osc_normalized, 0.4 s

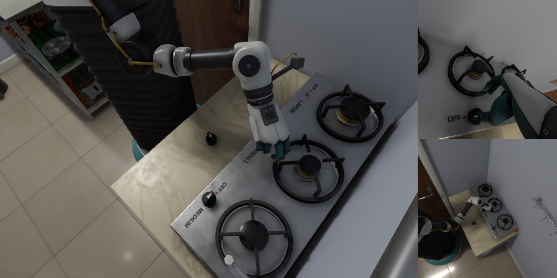R 517 -452 119, 1 3 -100, 47 -88 -2, 48, tips 14 15 125, 24 77 125, 6 77 125, -10 40 66, -22 40 59. Base. Camera 461 -792 683, -16 51 -84, 98 15 -9

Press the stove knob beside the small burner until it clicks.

[-0.005, 0.007, 0.054, 0.000, 0.000, 0.000, 0.06, 0.000, 0.000, 0.000, 0.000, 0.000, 0.000, 0.000, 0.000, 0.000, 0.000, 0.000, 0.000, 0.000, 0.000, 0.000, 0.000, 0.000, 0.000]
